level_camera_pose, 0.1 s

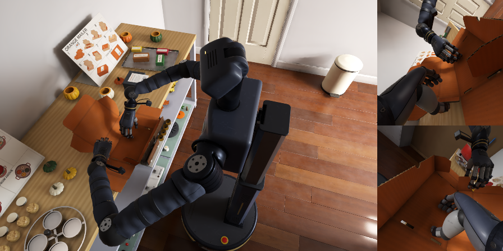R -342 1084 754, -1 100 0, -29 0 -96, 51, tips 16 14 124, 21 80 125, 4 81 125, -12 82 122, -28 84 109. L -449 1028 597, -39 85 36, -19 31 -93, 55, tips 15 -11 125, 21 -81 125, 4 -82 125, -12 -82 122, -27 -84 109. Base. Camera 1951, -3 81 59, 100 3 0
R414771438499600500471500404051t500500500i500500500m500500500r500500500l500500500 L388757399461585536481531407055t500500500i500500500m500500500r500500500l500500500 B500500500

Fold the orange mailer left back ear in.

R415774439500600500471500404053t500499500i501501500r501499500l499500500 L391756404468591526487523404052t501497500
